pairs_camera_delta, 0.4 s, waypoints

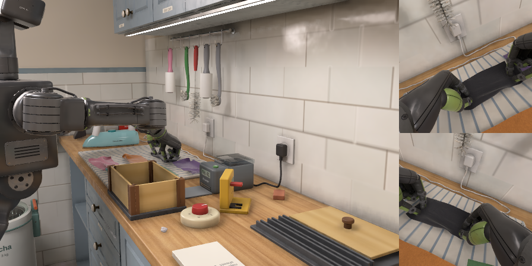R -129 104 1613, -15 87 47, 90 -8 44, 0, tips 17 38 124, 16 57 125, 6 44 74, -10 40 66, -21 39 59. L -187 83 1739, 15 98 -12, -90 9 -42, 0, tips 16 -37 125, 16 -57 126, 7 -43 74, -10 -40 66, -22 -39 60. Base. Camera 406, -1 -99 -17

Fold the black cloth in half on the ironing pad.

R: position x=+7 y=+5 z=-16 rotation rx=-0.5 ry=+0.2 rz=+0.0 grip=+1 thumb thumb_x=-5 thumb_y=-2 thumb_z=-1 index index_x=-1 index_y=+1 index_z=+0 middle middle_x=+0 middle_y=+0 middle_z=+0 ring ring_x=+0 ring_y=+0 ring_z=+0 little little_x=+0 little_y=+0 little_z=-1 | L: position x=-1 y=+3 z=+1 rotation rx=+0.1 ry=-0.1 rz=+0.1 grip=+1 thumb thumb_x=-4 thumb_y=+1 thumb_z=-1 index index_x=-1 index_y=+0 index_z=+0 middle middle_x=+0 middle_y=+0 middle_z=+0 ring ring_x=+0 ring_y=+0 ring_z=+1 little little_x=+1 little_y=+0 little_z=+0 | base forward=+0 left=+0 turn_left=+0.0
